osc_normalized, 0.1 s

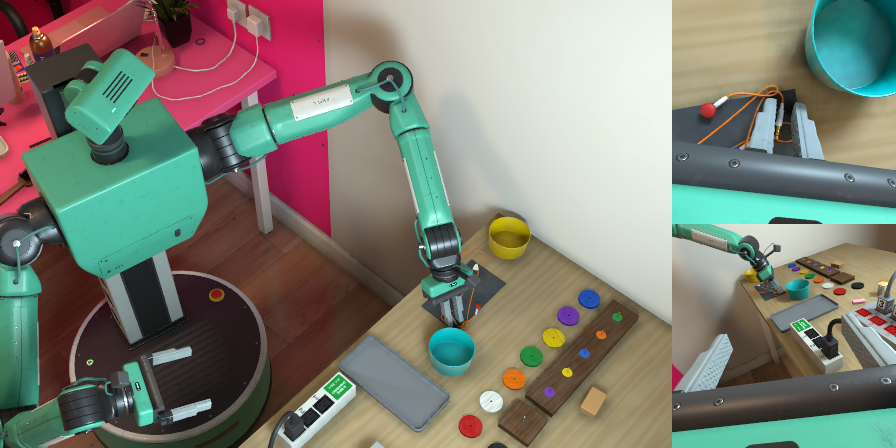R 557 -84 1003, 17 97 -19, 98 -18 -1, 110. L 619 512 770, 39 -4 -92, -13 -99 -1, 16. Camera 1368 -279 2396, -54 34 -77, 56 83 -2

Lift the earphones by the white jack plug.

[0.000, 0.000, 0.000, 0.000, 0.000, 0.000, -1.00, -0.001, 0.000, -0.002, 0.000, 0.000, 0.000, 0.70]
